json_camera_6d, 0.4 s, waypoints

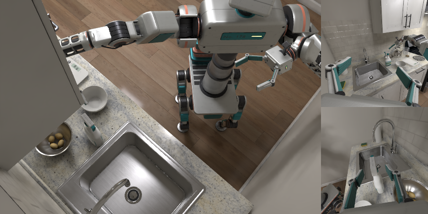R -368 1 1363, 54 82 21, -76 58 -29, 76. L 337 -121 1236, -89 44 -7, -38 -67 63, 144. Camera 1549, 4 -41 -91
{"right": {"position": [-0.368, 0.001, 1.363], "rotation": [0.359, -0.002, -0.933, -0.762, 0.577, -0.294], "gripper": 0.076}, "left": {"position": [0.337, -0.121, 1.236], "rotation": [-0.230, -0.593, -0.772, -0.383, -0.674, 0.632], "gripper": 0.144}}

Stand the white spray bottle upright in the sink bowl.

{"right": {"position": [-0.336, 0.039, 1.375], "rotation": [0.360, -0.001, -0.933, -0.762, 0.576, -0.295], "gripper": 0.064}, "left": {"position": [0.337, -0.121, 1.236], "rotation": [-0.229, -0.593, -0.772, -0.383, -0.674, 0.632], "gripper": 0.144}}
